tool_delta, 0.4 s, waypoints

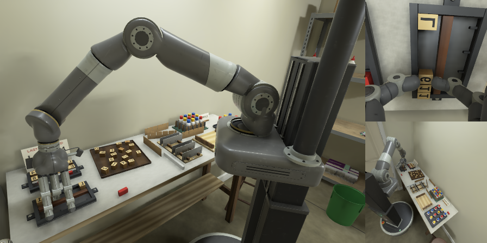R -425 539 551, -4 99 -11, 64 -6 -76, 18, tips 0 -22 158, 30 117 164, 0 19 160, -30 121 161. Base. Camera 571, 2 39 92, 100 -6 0

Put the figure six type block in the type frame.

R496497501500500500497t500500499i500503497m500498499r500500500 B500500500
